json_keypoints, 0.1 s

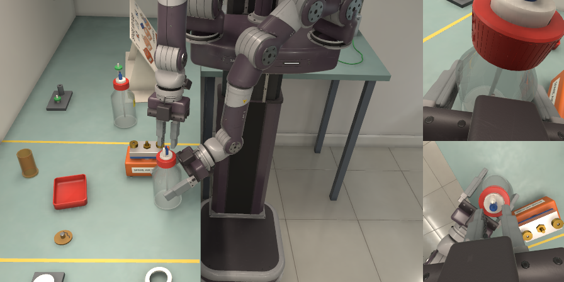R 370 -265 211, 18 -4 -98, -24 -97 0, 24. L 387 -282 71, 43 -82 -38, -88 -47 1, 84. Base. Camera 1201 -173 888, -78 2 -63, -1 100 4
{"right": {"points": [348.0, -259.9, 328.8, 375.0, -243.6, 210.9, 364.4, -286.6, 210.9]}, "left": {"points": [334.7, -184.2, 116.9, 341.0, -306.7, 71.6, 432.5, -257.9, 71.1]}, "base": [0.0, 0.0, 0.000]}

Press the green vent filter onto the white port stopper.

{"right": {"points": [336.0, -274.2, 364.9, 361.4, -258.2, 246.7, 350.8, -301.2, 246.9]}, "left": {"points": [334.6, -184.2, 117.0, 345.5, -304.2, 71.6, 428.0, -260.1, 71.2]}}
